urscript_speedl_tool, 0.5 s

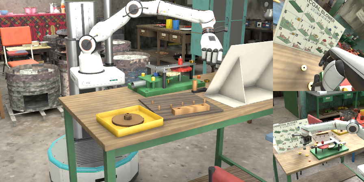R 414 382 1621, -3 100 0, 6 0 -100, 22, tips 24 36 154, 24 97 157, 9 62 106, -14 58 94, -31 56 84. Base. Camera 440, 0 29 96, 100 1 0

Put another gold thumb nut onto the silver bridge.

speedl(in_tool([0.072, 0.021, 0.059, 0.00, 0.01, -0.66]), a=5)
rq_move(214)
set_thumb([0.000, 0.000, 0.000])
set_index([0.000, 0.000, 0.000])
set_middle([0.000, 0.000, 0.000])
set_ring([0.000, 0.000, 0.000])
set_little([0.000, 0.000, 0.000])
set_base([0.000, 0.000, 0.000])
